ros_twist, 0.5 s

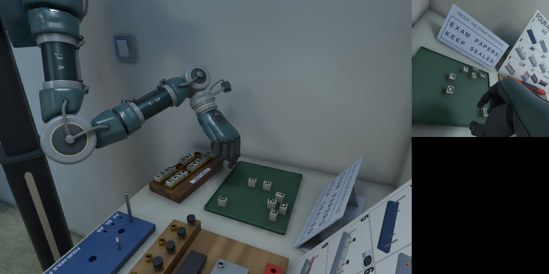R 340 -372 92, -1 2 -100, 12 -99 -2, 14, tips 15 26 124, 15 68 125, 7 43 74, -10 40 66, -21 39 60. Base. Camera -39 -849 439, 51 76 -41, 82 -57 -2

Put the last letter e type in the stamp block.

twist: {linear: {x: 0.028, y: -0.220, z: -0.029}, angular: {x: 0.01, y: 0.01, z: -1.77}}
gripper: {position: 0.014}
thumb: {thumb_x: 0.000, thumb_y: 0.000, thumb_z: 0.000}
index: {index_x: 0.000, index_y: 0.000, index_z: 0.000}
middle: {middle_x: 0.000, middle_y: 0.000, middle_z: 0.000}
ring: {ring_x: 0.000, ring_y: 0.000, ring_z: 0.000}
little: {little_x: 0.000, little_y: 0.000, little_z: 0.000}
cmd_vel: {linear: {x: 0.000, y: 0.000}, angular: {z: 0.000}}
